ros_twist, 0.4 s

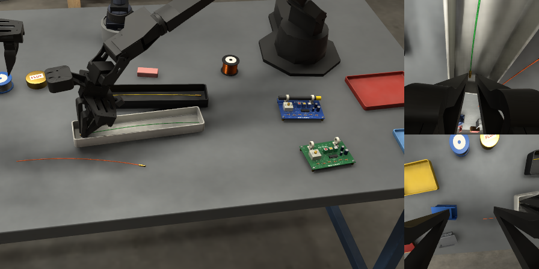R 358 -230 1004, 0 -2 -100, -5 100 -2, 66. L 384 -62 870, 13 -38 -91, 95 32 0, 11. Camera 1211 85 1657, -72 9 -69, 6 100 7

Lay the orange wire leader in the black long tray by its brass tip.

right_twist: {linear: {x: 0.000, y: 0.000, z: 0.000}, angular: {x: 0.00, y: 0.00, z: 0.00}}
right_gripper: {position: 0.066}
left_twist: {linear: {x: 0.023, y: 0.024, z: 0.143}, angular: {x: 0.19, y: 0.03, z: -0.22}}
left_gripper: {position: 0.024}
